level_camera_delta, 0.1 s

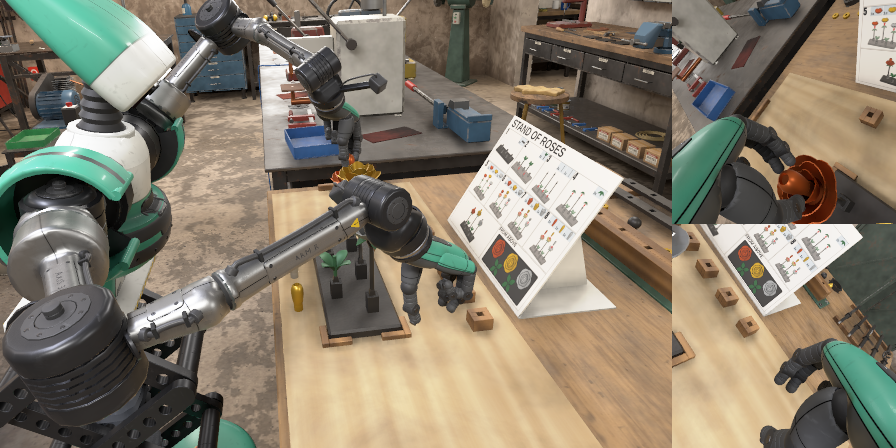R 116 433 611, 1 100 0, 84 -1 54, 43, tips 15 18 125, 24 76 126, 6 76 125, -10 41 66, -21 39 60. L 11 353 1028, 1 100 0, -30 0 -95, 30, tips 15 -24 124, 24 -69 125, 7 -69 125, -10 -41 66, -22 -39 59. Base. Camera 598, -2 44 90, 100 4 0

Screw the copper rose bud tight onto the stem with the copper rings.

R500500500500500500499t500500500i500499500m500500500r500500500l500500500 L500501500500448501500t500500500i500501500m500500500r500500499l500500500 B500500500
